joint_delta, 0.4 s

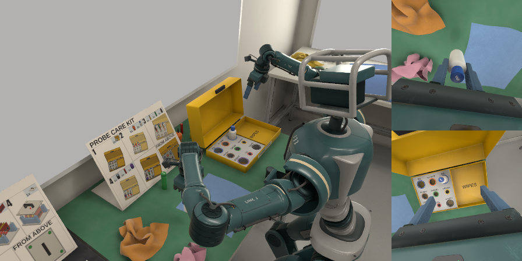R joints 97 59 -67 103 -91 107 -138, 470 -305 1077, 27 -1 -96, 2 -100 2, 98. L joints 121 71 -118 121 -81 86 -133, 376 308 935, 1 0 -100, 0 -100 0, 35. Torso joints 331. Base. Camera -109 931 1753, 49 -67 -56, -81 -59 0

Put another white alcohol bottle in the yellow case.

R500501500501500500500500 L495369525466551474581496
